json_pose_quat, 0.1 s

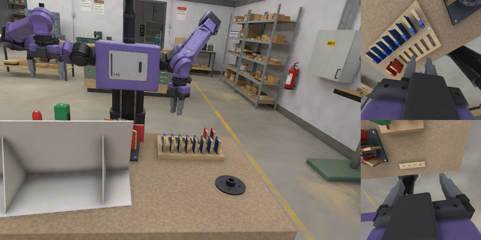R 369 -318 289, 0 0 -100, 0 -100 0, 94. L 431 219 177, 0 0 -100, -77 -63 0, 27. Base. Camera 1401 20 515, -91 21 -36, 18 98 10
{"right": {"position": [0.369, -0.318, 0.289], "rotation": [0.001, -1.000, -0.001, -0.001], "gripper": 0.094}, "left": {"position": [0.431, 0.219, 0.177], "rotation": [0.003, 0.904, -0.428, 0.000], "gripper": 0.027}, "base": [0.000, 0.000, 0.000]}

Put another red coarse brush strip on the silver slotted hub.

{"right": {"position": [0.370, -0.318, 0.289], "rotation": [0.000, -1.000, -0.001, -0.001]}, "left": {"position": [0.435, 0.311, 0.174], "rotation": [0.002, 0.979, -0.203, -0.006]}}
